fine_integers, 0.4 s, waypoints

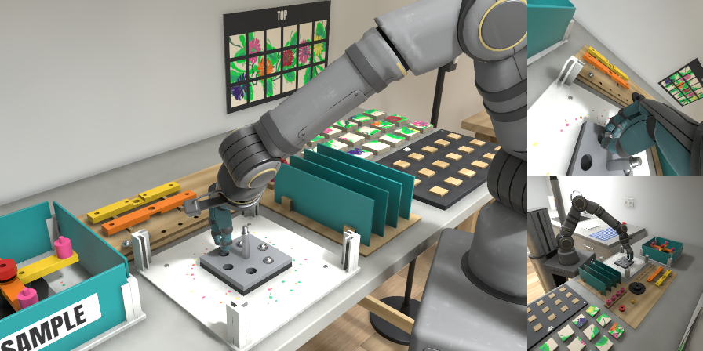R 479 138 41, 0 0 -100, 70 -71 0, 10, tips 13 27 104, 20 49 105, 6 50 105. Base. Camera 133 714 478, 39 -81 -43, -90 -43 0
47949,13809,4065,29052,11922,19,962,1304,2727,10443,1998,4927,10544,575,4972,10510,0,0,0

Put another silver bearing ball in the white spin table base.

47822,13850,3514,29081,11894,-23,0,1371,3340,10315,1923,4597,10439,558,4667,10382,20,21,-10
